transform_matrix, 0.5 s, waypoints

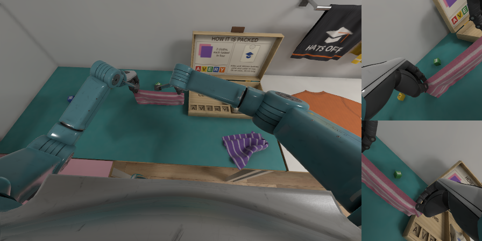R 554 35 925, 3 1 -100, 100 1 3, 0, tips 16 43 122, 21 56 124, 4 54 123. L 554 246 925, 4 0 -100, -100 0 -4, 0, tips 17 -42 122, 21 -57 124, 4 -58 124. Base. Head 3 60. Camera 111 4 1420, 50 3 -87, 6 -100 0
right matrix: -0.009 0.999 0.034 0.554 1.000 0.008 0.006 0.035 0.006 0.034 -0.999 0.925; gripper: 0.000; thumb: 0.016 0.043 0.122; index: 0.021 0.056 0.124; middle: 0.004 0.054 0.123
left matrix: 0.000 -0.999 0.035 0.554 -1.000 0.000 0.001 0.246 -0.001 -0.035 -0.999 0.925; gripper: 0.000; thumb: 0.017 -0.042 0.122; index: 0.021 -0.057 0.124; middle: 0.004 -0.058 0.124
base: 0.000 0.000 0.000
head: 0.056 1.048

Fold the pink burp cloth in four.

right matrix: 0.000 0.999 0.034 0.547 1.000 0.000 0.006 0.037 0.006 0.034 -0.999 0.907; thumb: 0.017 0.053 0.118; index: 0.021 0.048 0.121; middle: 0.004 0.052 0.123
left matrix: 0.000 -0.999 0.035 0.547 -1.000 0.000 0.001 0.247 -0.001 -0.035 -0.999 0.906; thumb: 0.016 -0.051 0.119; index: 0.021 -0.049 0.121; middle: 0.004 -0.055 0.123
